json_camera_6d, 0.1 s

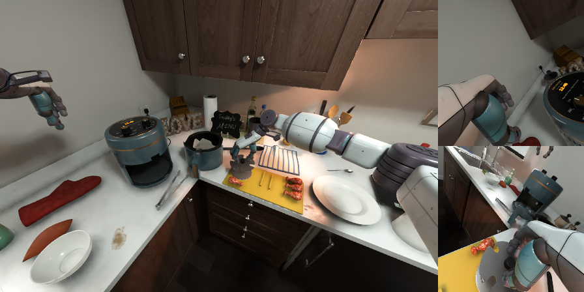R 131 72 798, -1 81 59, -100 2 -5, 43, tips 21 26 153, 34 89 155, 9 89 154. L -549 -95 500, -13 66 74, 51 69 -52, 49, tips 22 -23 153, 30 -93 154, 6 -93 154. Base. Head 0 36. Camera 1547, 0 -81 -59
{"right": {"position": [0.131, 0.072, 0.798], "rotation": [0.048, 0.585, -0.810, -0.999, 0.018, -0.046], "gripper": 0.043, "thumb": [0.021, 0.026, 0.153], "index": [0.034, 0.089, 0.155], "middle": [0.009, 0.089, 0.154]}, "left": {"position": [-0.549, -0.095, 0.500], "rotation": [0.851, -0.308, 0.426, 0.508, 0.689, -0.518], "gripper": 0.049, "thumb": [0.022, -0.023, 0.153], "index": [0.030, -0.093, 0.154], "middle": [0.006, -0.093, 0.154]}, "base": [0.000, 0.000, 0.000], "head": [0.001, 0.628]}

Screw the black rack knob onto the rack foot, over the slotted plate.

{"right": {"position": [0.132, 0.072, 0.798], "rotation": [0.048, 0.585, -0.810, -0.999, 0.026, -0.040], "gripper": 0.043, "thumb": [0.021, 0.026, 0.153], "index": [0.034, 0.090, 0.155], "middle": [0.009, 0.089, 0.154]}, "left": {"position": [-0.548, -0.095, 0.499], "rotation": [0.851, -0.309, 0.426, 0.509, 0.689, -0.516], "gripper": 0.049, "thumb": [0.022, -0.023, 0.153], "index": [0.030, -0.093, 0.154], "middle": [0.006, -0.093, 0.155]}, "base": [0.000, 0.000, 0.000], "head": [0.000, 0.628]}
